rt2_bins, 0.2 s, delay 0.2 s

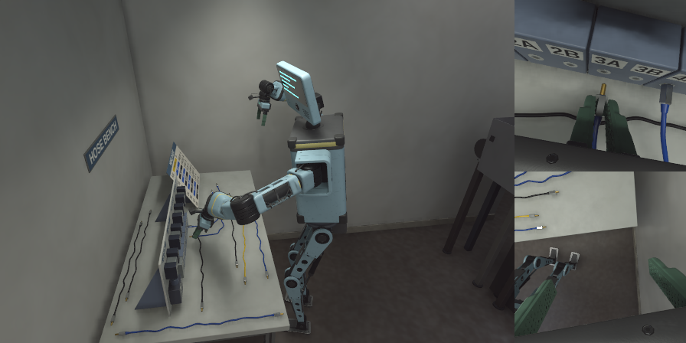R 356 -364 429, 14 7 -99, 44 -90 0, 110. L 531 341 68, 48 19 -86, 34 -94 -1, 14. Base. Camera -14 1429 1085, 19 -85 -49, -98 -22 1

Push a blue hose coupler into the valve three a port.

0 128 128 128 128 128 128 0 135 131 128 129 127 129 255 128 128 128
